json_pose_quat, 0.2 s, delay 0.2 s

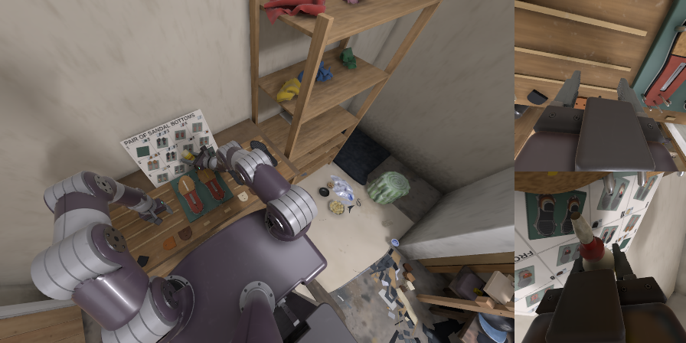R 666 -14 124, 78 61 -13, -61 79 8, 43. L 450 220 73, 0 0 -100, 1 -100 0, 70. Base. Camera -4 -21 909, 41 -29 -86, -56 -83 1
{"right": {"position": [0.666, -0.014, 0.124], "rotation": [0.615, -0.214, 0.719, 0.242], "gripper": 0.043}, "left": {"position": [0.450, 0.220, 0.073], "rotation": [0.001, -1.000, -0.004, 0.001], "gripper": 0.070}, "base": [0.000, 0.000, 0.000]}

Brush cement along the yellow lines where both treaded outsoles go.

{"right": {"position": [0.665, -0.016, 0.107], "rotation": [0.615, -0.213, 0.720, 0.240], "gripper": 0.034}, "left": {"position": [0.450, 0.221, 0.073]}}
